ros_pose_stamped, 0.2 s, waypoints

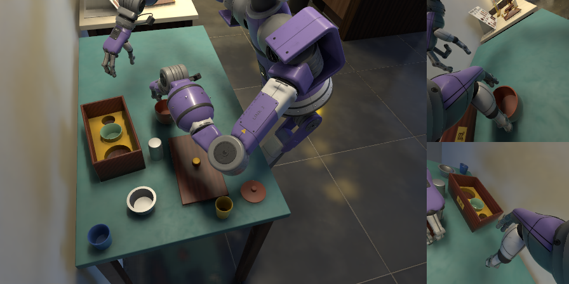R 488 -217 155, 0 0 -100, 86 50 0, 75, tips 15 2 125, 24 92 126, 6 91 125, -10 41 66. L 376 -71 72, 0 0 -100, -26 97 0, 95, tips 15 8 124, 24 -102 126, 6 -102 125, -10 -40 66. Base. Camera 537 707 820, -26 -57 -77, -93 37 4
right_pose: {position: {x: 0.4882, y: -0.2172, z: 0.1546}, orientation: {x: -0.499, y: -0.867, z: -0.001, w: 0.001}}
right_gripper: {position: 0.0746}
right_thumb: {thumb_x: 0.0151, thumb_y: 0.0020, thumb_z: 0.1246}
right_index: {index_x: 0.0237, index_y: 0.0917, index_z: 0.1255}
right_middle: {middle_x: 0.0061, middle_y: 0.0914, middle_z: 0.1253}
right_ring: {ring_x: -0.0101, ring_y: 0.0406, ring_z: 0.0664}
left_pose: {position: {x: 0.3764, y: -0.0706, z: 0.0723}, orientation: {x: 0.130, y: -0.991, z: 0.000, w: 0.002}}
left_gripper: {position: 0.0948}
left_thumb: {thumb_x: 0.0148, thumb_y: 0.0082, thumb_z: 0.1242}
left_index: {index_x: 0.0239, index_y: -0.1016, index_z: 0.1256}
left_middle: {middle_x: 0.0061, middle_y: -0.1017, middle_z: 0.1255}
left_ring: {ring_x: -0.0099, ring_y: -0.0403, ring_z: 0.0656}
base: {forward: 0.0000, left: 0.0000, turn_left: 0.000}

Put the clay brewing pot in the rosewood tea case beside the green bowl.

right_pose: {position: {x: 0.4880, y: -0.2171, z: 0.1549}, orientation: {x: -0.499, y: -0.867, z: -0.001, w: 0.001}}
right_gripper: {position: 0.0750}
right_thumb: {thumb_x: 0.0152, thumb_y: 0.0017, thumb_z: 0.1246}
right_index: {index_x: 0.0237, index_y: 0.0919, index_z: 0.1255}
right_middle: {middle_x: 0.0061, middle_y: 0.0913, middle_z: 0.1253}
right_ring: {ring_x: -0.0101, ring_y: 0.0406, ring_z: 0.0665}
left_pose: {position: {x: 0.3764, y: -0.0706, z: 0.0569}, orientation: {x: 0.130, y: -0.991, z: 0.000, w: 0.001}}
left_thumb: {thumb_x: 0.0148, thumb_y: 0.0084, thumb_z: 0.1244}
left_index: {index_x: 0.0236, index_y: -0.1016, index_z: 0.1257}
left_middle: {middle_x: 0.0061, middle_y: -0.1014, middle_z: 0.1253}
left_ring: {ring_x: -0.0099, ring_y: -0.0402, ring_z: 0.0657}
base: {forward: -0.0002, left: 0.0002, turn_left: 0.000}
